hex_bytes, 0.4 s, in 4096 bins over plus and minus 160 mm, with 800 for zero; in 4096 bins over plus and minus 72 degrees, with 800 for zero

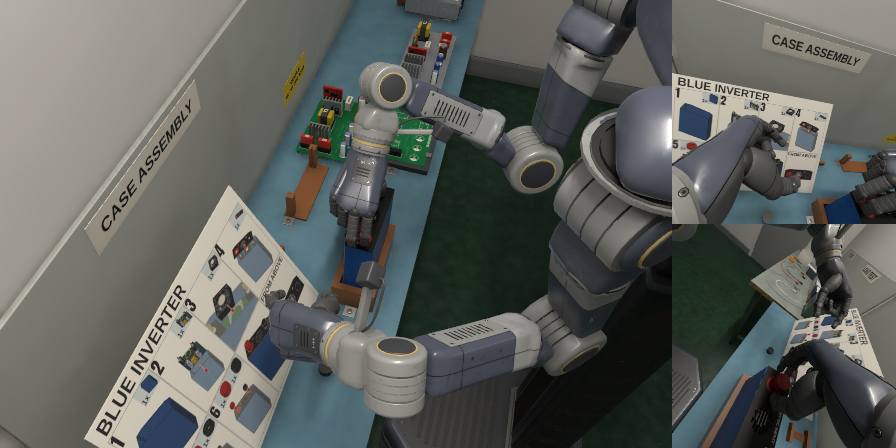R 61 748 577, 0 100 0, -32 0 -95, 32, tips 15 23 124, 24 70 125, 7 71 125, -10 40 66, -21 39 59. L -34 699 415, 2 65 76, 100 0 -2, 32, tips 15 -14 124, 15 -79 126, 6 -44 74, -10 -40 66, -22 -39 60. Base. Camera 950, 2 79 62, 100 -2 0

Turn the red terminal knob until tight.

7F18127F57FE809481A888008008008008008008008008008008008008008008007FC7FD7FE800800800A9A800800800800800800800800800800800800800800800800800800
